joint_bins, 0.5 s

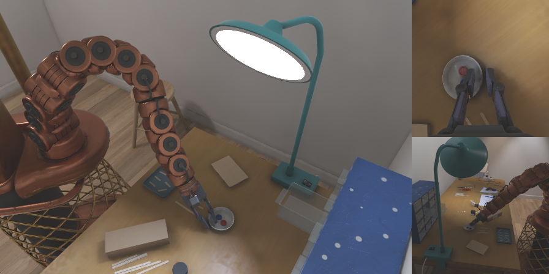R joints 41 13 -27 30 -19 -5 -74, 532 -357 28, 37 -51 -78, -92 -27 -26, 20. Torso joints 539. Camera 462 -867 928, 10 70 -71, 99 -17 -3

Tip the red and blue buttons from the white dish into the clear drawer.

128 128 128 128 128 128 128 1 128
